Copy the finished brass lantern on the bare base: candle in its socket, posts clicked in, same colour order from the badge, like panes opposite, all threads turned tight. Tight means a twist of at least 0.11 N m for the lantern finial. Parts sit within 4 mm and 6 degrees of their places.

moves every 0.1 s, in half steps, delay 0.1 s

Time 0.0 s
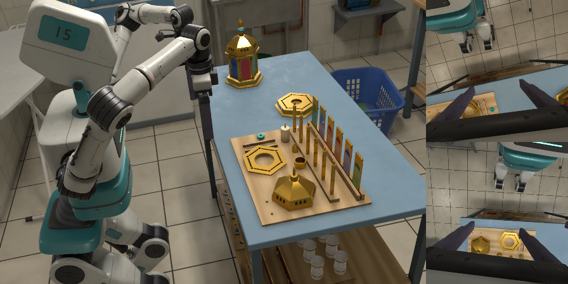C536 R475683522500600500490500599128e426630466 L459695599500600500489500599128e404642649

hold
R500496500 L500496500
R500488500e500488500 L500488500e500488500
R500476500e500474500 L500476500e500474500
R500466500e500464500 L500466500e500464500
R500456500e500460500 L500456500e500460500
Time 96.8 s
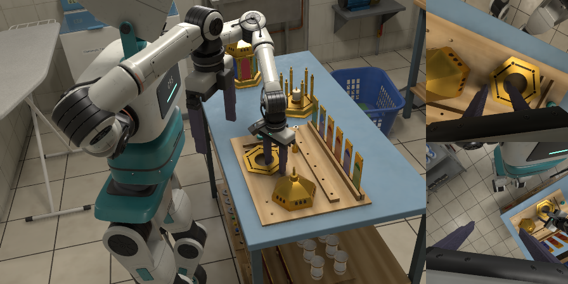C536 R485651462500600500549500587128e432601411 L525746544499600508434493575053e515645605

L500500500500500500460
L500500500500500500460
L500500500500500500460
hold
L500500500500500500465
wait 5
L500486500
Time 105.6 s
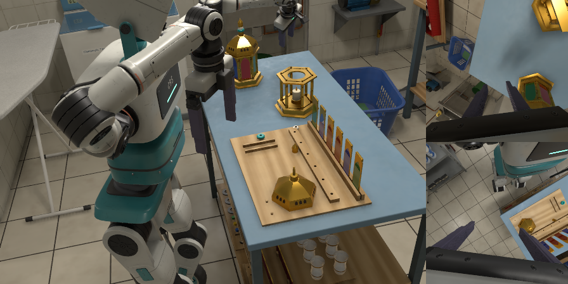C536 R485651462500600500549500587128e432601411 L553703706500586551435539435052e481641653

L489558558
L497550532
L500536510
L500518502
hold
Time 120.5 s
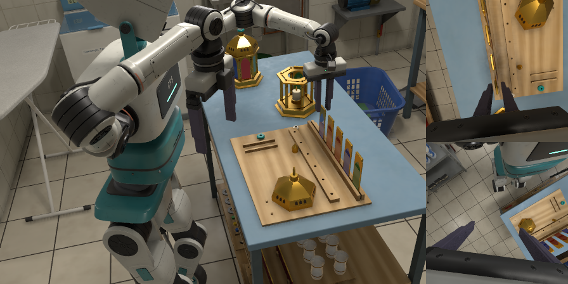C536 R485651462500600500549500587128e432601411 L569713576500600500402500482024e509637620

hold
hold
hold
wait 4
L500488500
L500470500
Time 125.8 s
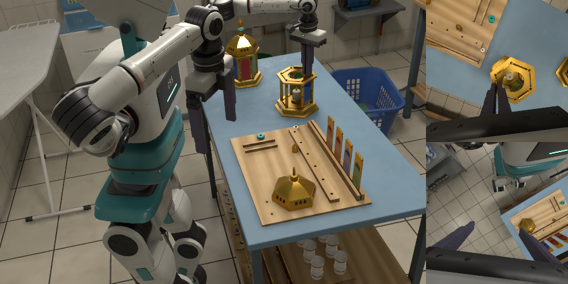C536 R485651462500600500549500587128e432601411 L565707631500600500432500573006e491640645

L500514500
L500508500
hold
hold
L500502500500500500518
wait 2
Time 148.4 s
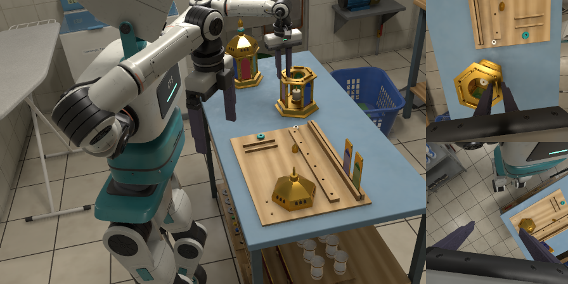C536 R485651462500600500549500587128e432601411 L543711637500600500403500478024e471643658

hold
L500488500
L502474494
L511470466498500500500
L522472435494500500500
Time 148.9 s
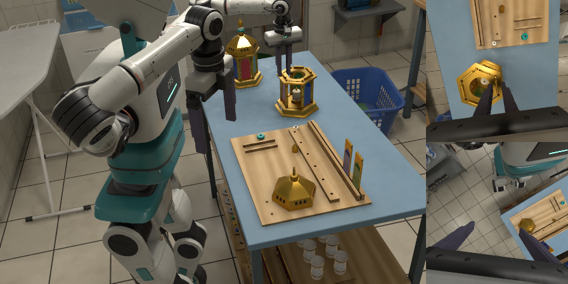C536 R485651462500600500549500587128e432601411 L543708637501600500403501478024e471643658

L530480411494502500500
L534486399492502498500e545470469
L534490395492502498500
L534490395492500498500
L534492395490500498500
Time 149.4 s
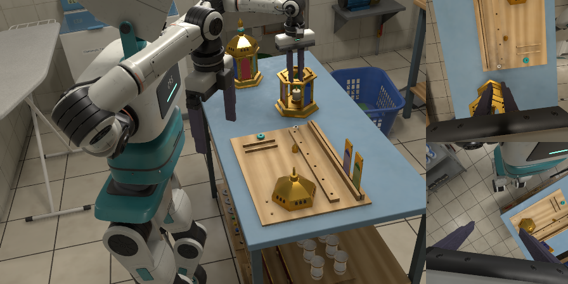C536 R485651462500600500549500587128e432601411 L552702610501600494402500479024e483636650

L534492395490502496500
L536492395490502496500
L534494395492500498500e549484443
L536494395492500498500e545482439
L536492395492502496500
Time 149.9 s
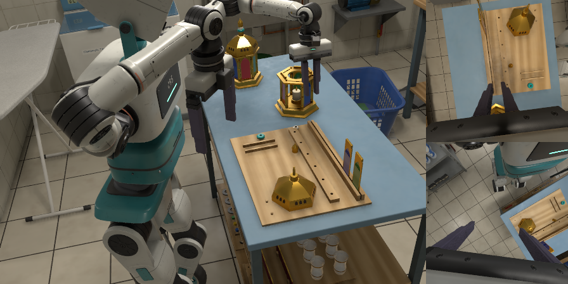C536 R485651462500600500549500587128e432601411 L561700580503599486402500479024e498632636

L534492397490502498500
L534492397490500498500
L536494395492500496500
L536496395492502496500
L534500395492502498500
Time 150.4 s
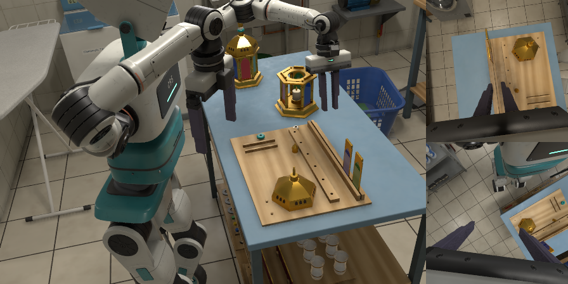C536 R485651462500600500549500587128e432601411 L571698551504597478402500481024e509631616

L534504399494500498500
L532514407
L526524421
L517528452
L508526482
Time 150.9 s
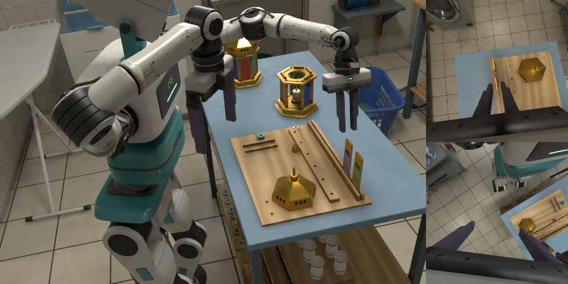C536 R485651462500600500549500587128e432601411 L578702526504597475402499481024e516636589

L502516500
hold
hold
hold
hold
hold
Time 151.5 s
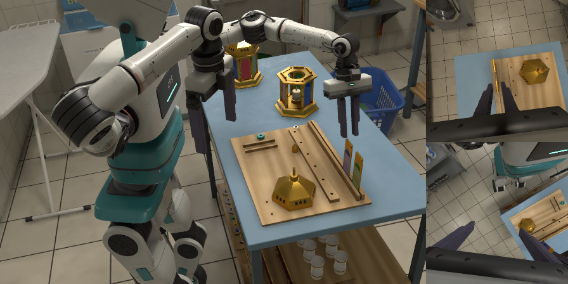C536 R485651462500600500549500587128e432601411 L579705525505597475402500481024e516638587

hold
L500508498
L500516498
L500526500
L500532500500502500500
L500526500
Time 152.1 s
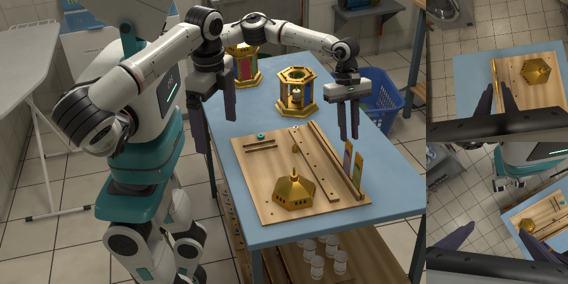C536 R485651462500600500549500587128e432601411 L579709525505597475402500481024e516640587

L500516500
hold
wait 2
L500500500500500500476
hold
hold
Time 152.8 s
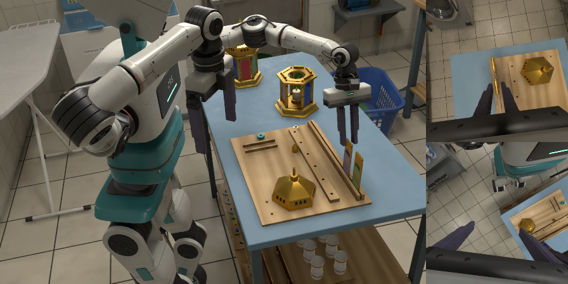C536 R485651462500600500549500587128e432601411 L579712525505597475402500482024e517642588

hold
hold
hold
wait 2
L500488500
L500470500
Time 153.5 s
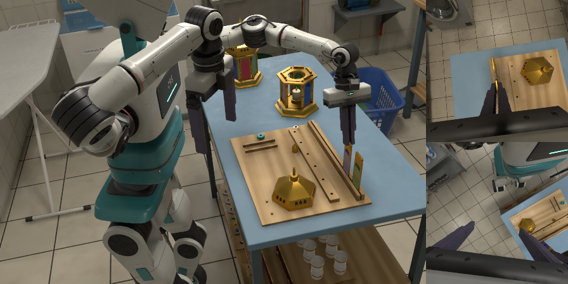C536 R485651462500600500549500587128e432601411 L579712525504597475402500482006e517642588

L500444500
L500426504500496500500
L495434530500484500500e489452534
L487452556500472500500
L482464570500466500500
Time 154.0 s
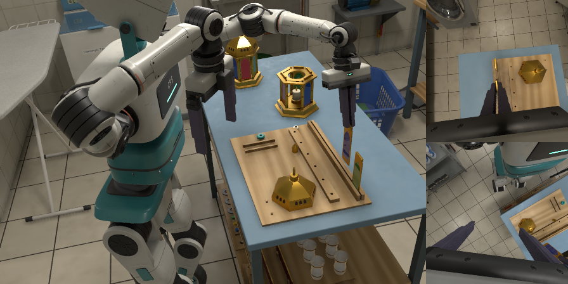C536 R485651462500600500549500587128e432601411 L578697529507597475404501473006e515634590

L480470574500464502500
L482474574500464502500
L482476574500464500500
L482476576500464500500
L482474576500464502500
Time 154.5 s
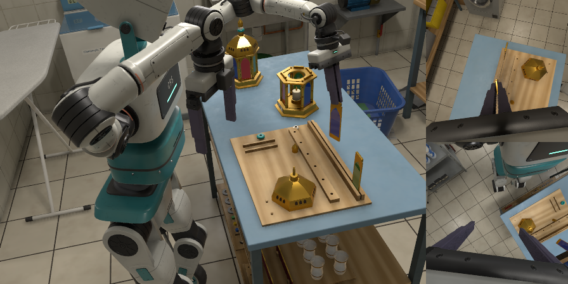C536 R485651462500600500549500587128e432601411 L574689548515596478417501445006e508625613

L482476576500464502500
L482476576500464502500
L480476576500464502500
L480478578502464500500e461486545
L480476576502464500500
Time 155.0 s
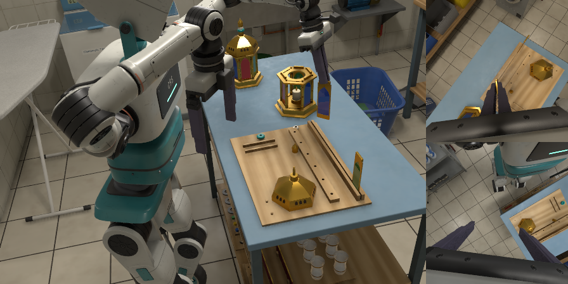C536 R485651462500600500549500587128e432601411 L568682572522596485444499417006e498622629

L480476576500462502500
L482478578500462502500
L482476578502464500500
L480476576502464500500
L480476576500464502500
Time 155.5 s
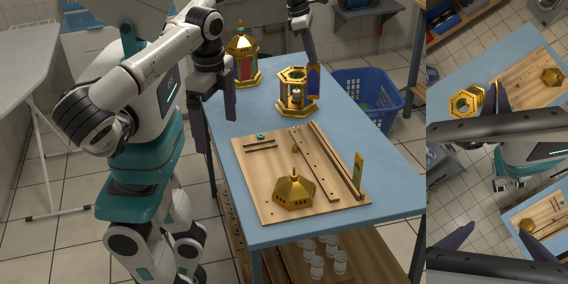C536 R485651462500600500549500587128e432601411 L563675593526596494477500403006e487621641

L480476576500464502500e467502527
L480476578502464500500e467502525
L480476578502464500500e469506523
L480478576500464500500
L480480576500464500500
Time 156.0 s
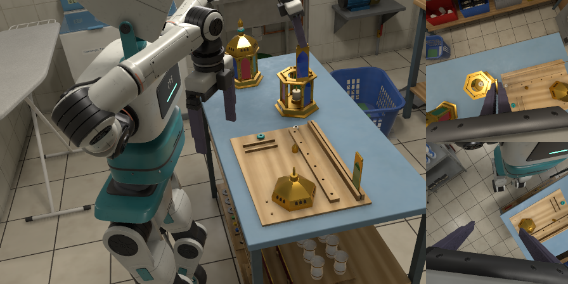C536 R485651462500600500549500587128e432601411 L557669615526597503512500401006e478623649

L478482579502464502500
L478484579502464502500
L478488579500464500500
L478500581500464500500
L478512577502464500500
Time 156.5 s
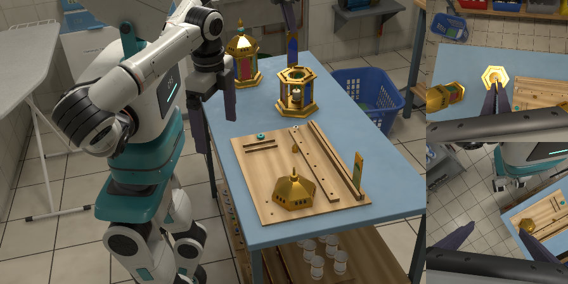C536 R485651462500600500549500587128e432601411 L551665637523597511545499411006e471627654

L483528560502466500500
L487542542502470500500
L493540522500480500500
L498528506500490500500
L500514500
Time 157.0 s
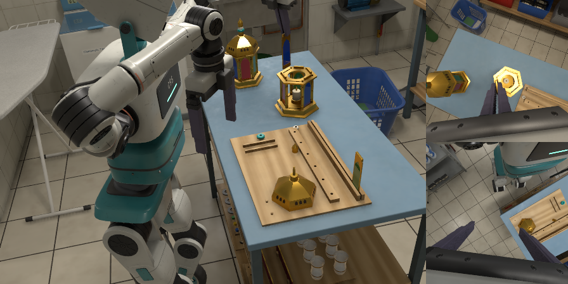C536 R485651462500600500549500587128e432601411 L548673650520597517567499426006e467634658

hold
hold
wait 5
L500506502
L498512504
L498518502
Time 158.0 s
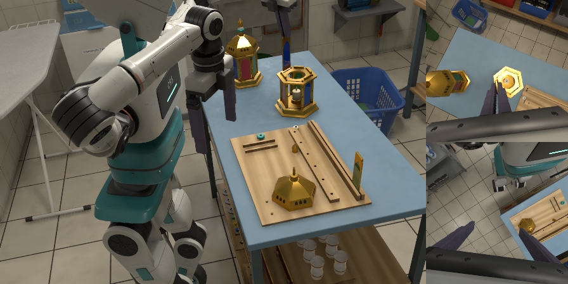C536 R485651462500600500549500587128e432601411 L548674650519597518568500426006e467635659

L500518500
L500510500
hold
hold
L500500500
hold
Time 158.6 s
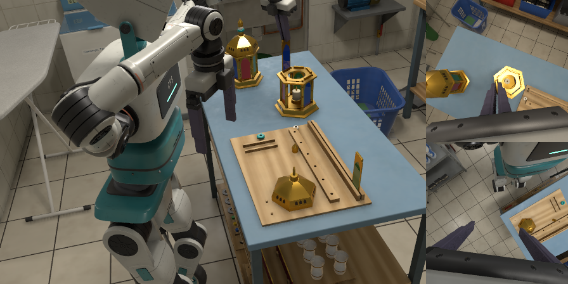C536 R485651462500600500549500587128e432601411 L547678650519597518568500426006e466637659

L500506500
L500516500
L500536500
L500558500
L500572500
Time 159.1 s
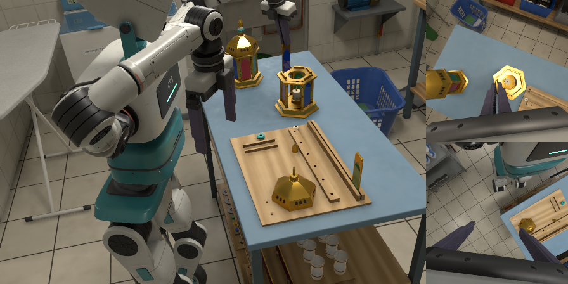C536 R485651462500600500549500587128e432601411 L548684650519597518568500426006e466638660

L500578500
L500576500
L500568502
L500554500
L498538500
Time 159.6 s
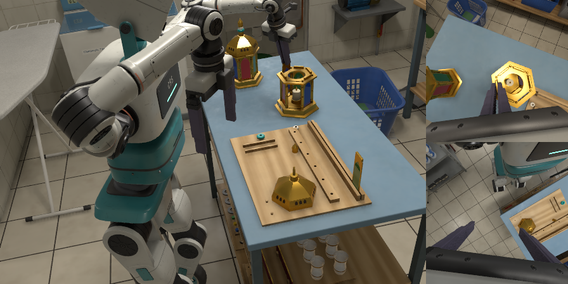C536 R485651462500600500549500587128e432601411 L548704650519597518568500426006e463645661

L500524500
L500518500
L500510500
L500504500
hold
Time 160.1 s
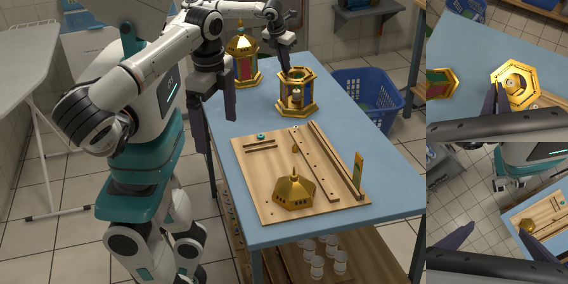C536 R485651462500600500549500587128e432601411 L548710650519596518568500426006e463646662

hold
L500502500500500500518
hold
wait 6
L500498500
hold
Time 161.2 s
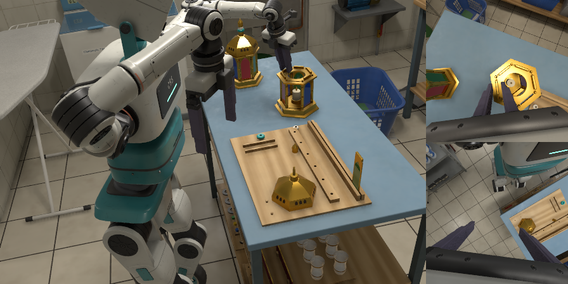C536 R485651462500600500549500587128e432601411 L548710650519597518568500426024e463646661

hold
hold
L500492500
L500482500
L500470500
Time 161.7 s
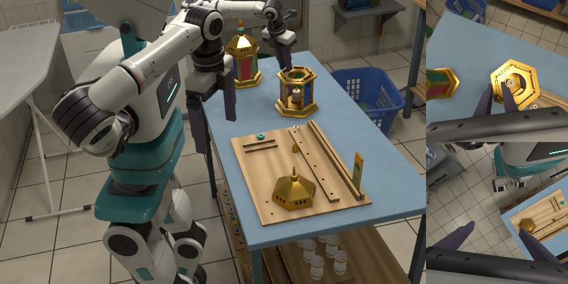C536 R485651462500600500549500587128e432601411 L548709650519596518568500426024e463646662

L502462500
L502466500
L500478500
L500490500
hold
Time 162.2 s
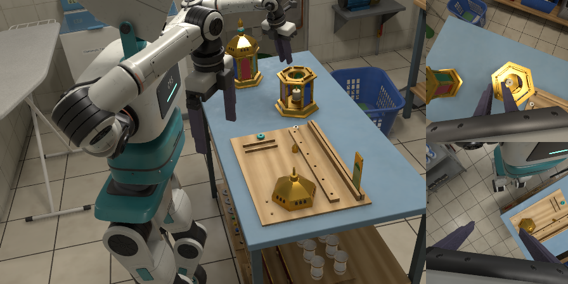C536 R485651462500600500549500587128e432601411 L548701650520596518568500426024e463645661

hold
B499500499
B499500491
B500500475
L500500498 B501500459
R500502496 L502500496 B500500446
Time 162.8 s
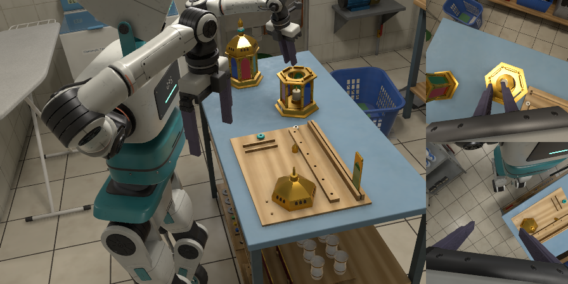C536 R481651459500600500553500585128e428601411 L553701644520597516564500423024e468645660

L502500496 B500500438
B500500436
B500500439
B500500446
B500500458
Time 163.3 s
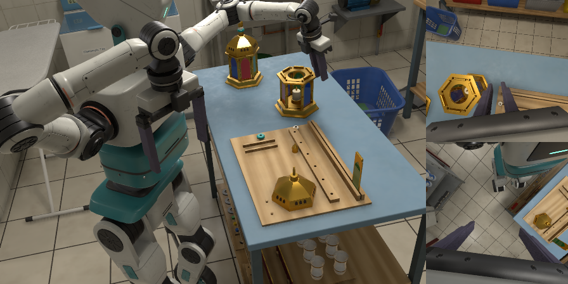C536 R462651445500600500572500570128e400601411 L576701608523597512544500410024e496644644

L500500502 B500500474
L500500504 B500500490
R502498502 L498500504
hold
L500500500
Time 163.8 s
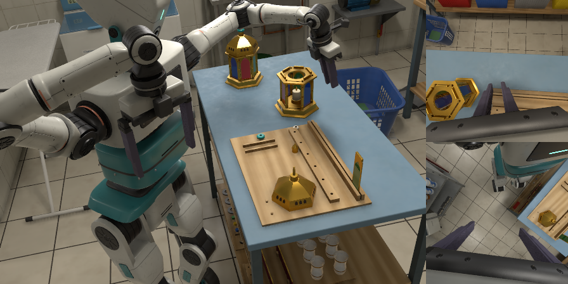C536 R457651443500600500576500565128e390601413 L581701598524597510538500408024e506645637

hold
hold
hold
L500492496500504500500
L500484490500510502500
L501480472498520504500
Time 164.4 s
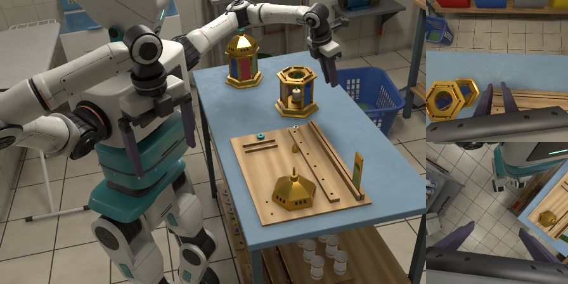C536 R457651443500600500576500565128e390601413 L581700597524597509536500407024e506645637

L503480452498528504500
L503486438500534504500
L502492432500536504500
L502498430498538506500
L502500430498538506500
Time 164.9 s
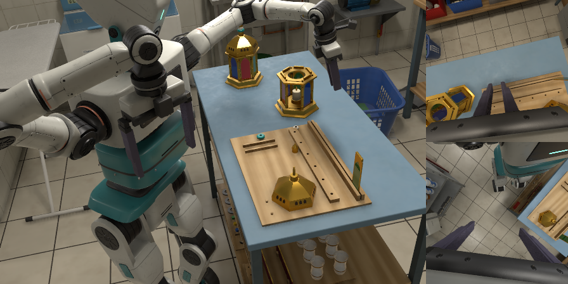C536 R457651442500600500576500565128e390601413 L581696582522598502507500400024e511639632

L500502430500538506500
L500504430500538506500e527476461
L502504430500536506500e525474459
L502504432500536504500
L500506432500538504500
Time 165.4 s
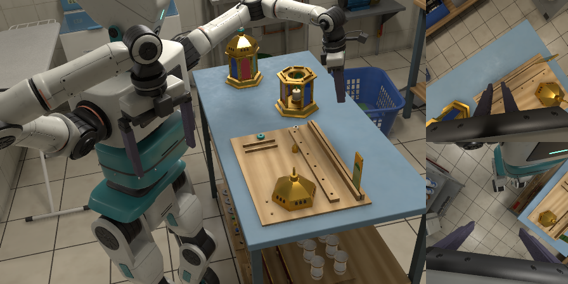C536 R457651443500600500576500565128e390601413 L581697562515599496471500404024e518632621

L500506432502538506500
L502506432502536504500
L502506432502536504500
L500506432502538504500
L500508434502538504500
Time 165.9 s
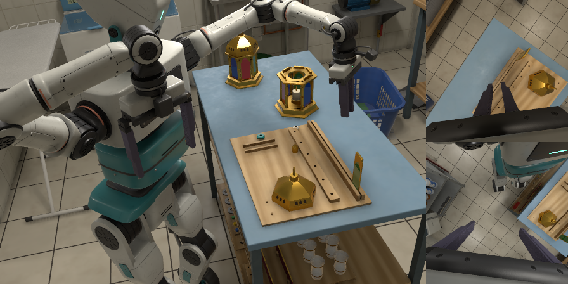C536 R457651443500600500576500565128e390601413 L582698543508599494438500421024e526630606

L502508434502536504500
L502506434504536504500
L502506434504538502500
L500508434504538502500e510500428
L502510434504536502500
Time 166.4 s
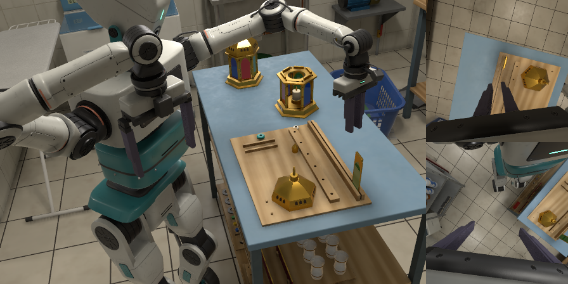C536 R457651442500600500576500565128e390601413 L582700524502600495414500449024e532630587

L502510434504536502500
L503512440504534500500
L503514448504530500500
L503516466504520500500
L502516484502512500500
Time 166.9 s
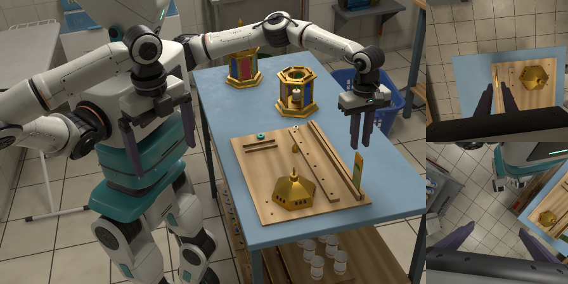C536 R457651442500600500576500565128e390601413 L582703509500600499403500476024e533633566

L502510496
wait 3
L500500500
hold
hold
L500506502
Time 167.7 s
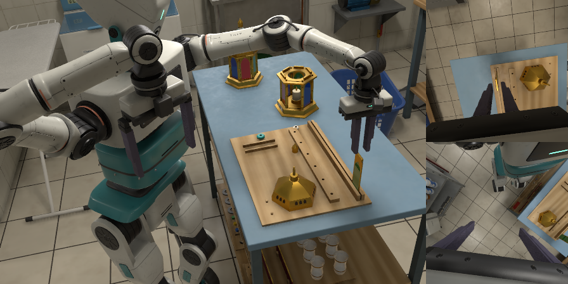C536 R457651443500600500576500565128e390601413 L582706507500600500402500481024e532635563

L500516502
L500526504
L500532504
L500526502
L500516500
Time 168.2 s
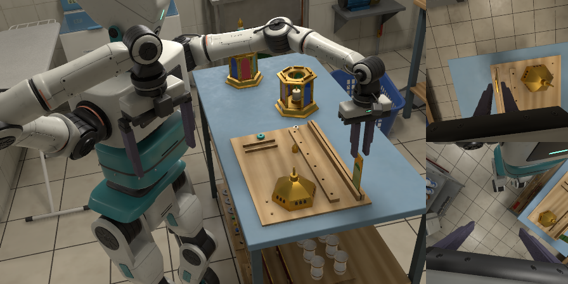C536 R457651442500600500576500565128e390601413 L583710508500600500402500481024e533637564

L500508500
hold
hold
L500500500500500500476
hold
hold
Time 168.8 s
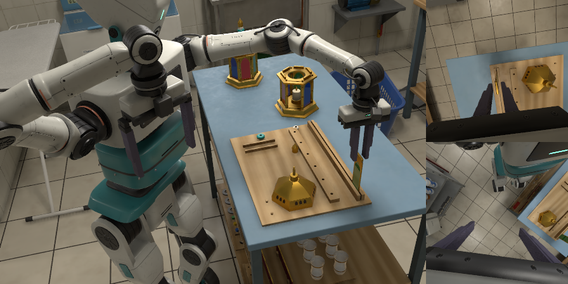C536 R457651442500600500576500565128e390601413 L583713508500600500402500481024e533638564

hold
hold
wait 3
L500488500
L500474500
L500454500
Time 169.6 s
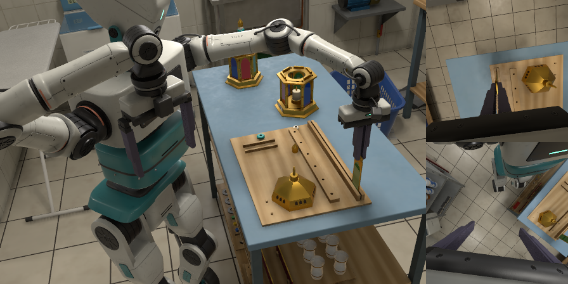C536 R457651442500600500576500565128e390601413 L582712508500600500402500481006e533638564

L498444500
L498452498
L500468500
L500484500
hold
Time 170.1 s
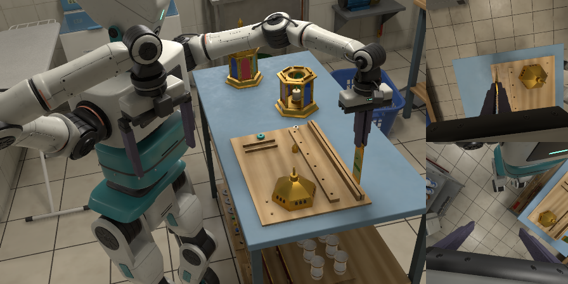C536 R457651442500600500576500565128e390601413 L582700508500600500402500481006e532633563

hold
hold
B500500504
B500500515
B500500530
R502500502 L502500504 B500500545
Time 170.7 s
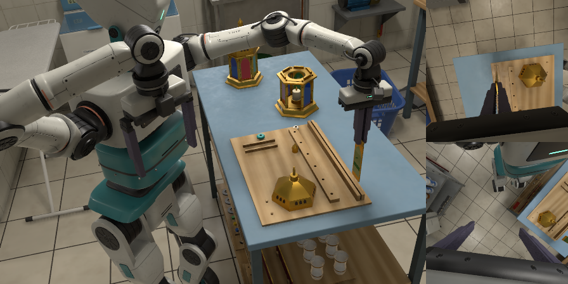C536 R458651443500600500575500566128e392601412 L583700511500600500402500479006e531632565

L502500506498500500500 B500500557
R502500502 B500500564
B500500567
B500500567
B500500562
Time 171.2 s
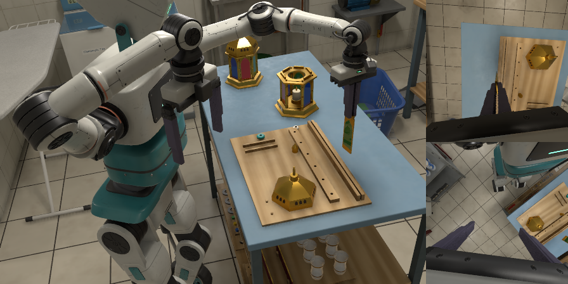C536 R477651455500600500559500581128e419601410 L583700548500600499409500458006e521632591

B500500554
L500500500502500500500 B500500542
L500500498 B500500527
R498500498 B500500511
R498500496 L500500496
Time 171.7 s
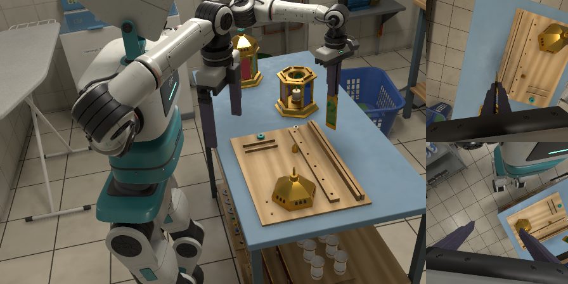C536 R490651468499600500542500591128e441601413 L577700579500600500418500442006e508632609

hold
hold
hold
L496490508500496500500
L490478520500490500500
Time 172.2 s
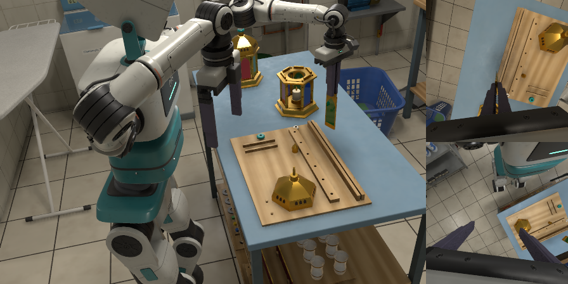C536 R490651467500600500542500591128e441601413 L577700579500600500419500442006e508632609

L479462541500484500500
L467452561500476500500
L460446577500470502500
L458444583498468502500
L456444583500468502500
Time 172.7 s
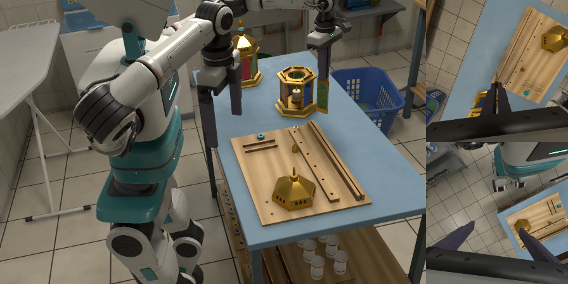C536 R490651467500600500542500591128e441601413 L570689592500600500431501428006e501626622

L456446585500468502500
L456448585500468500500
L456454587500468500500
L456466585500470502500
L462482577500474502500e459498537
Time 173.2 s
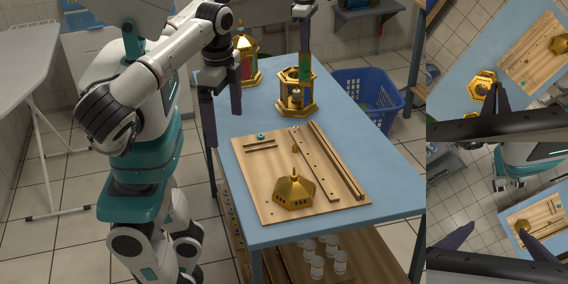C536 R490651467500600500542500591128e441601413 L558675616501600500457500410006e488622639

L475504549502482502500
L490520518502492500500
L500516504500498500500
hold
hold
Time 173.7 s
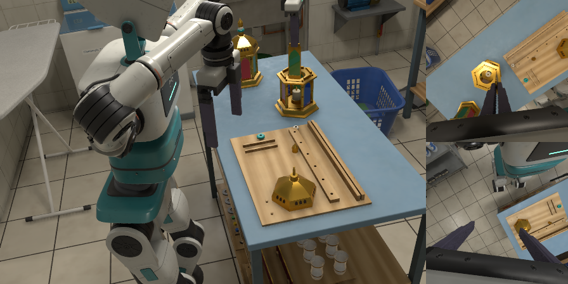C536 R490651467500600500542500591128e441601413 L553675628500600500470500405006e481623645

hold
hold
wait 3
L498506500502498500500
L498514500504498500500
L498518500
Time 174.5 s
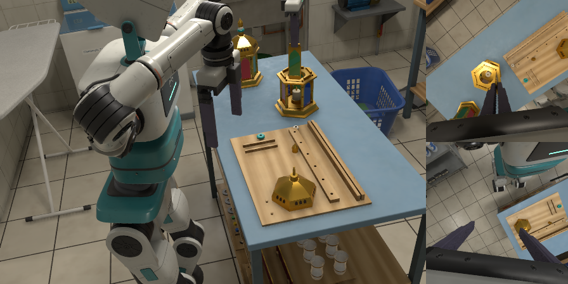C536 R490651467500600500542500591128e441601413 L553675628500600500470500405006e481624645

L500518500
hold
L500502500
hold
hold
L500512500
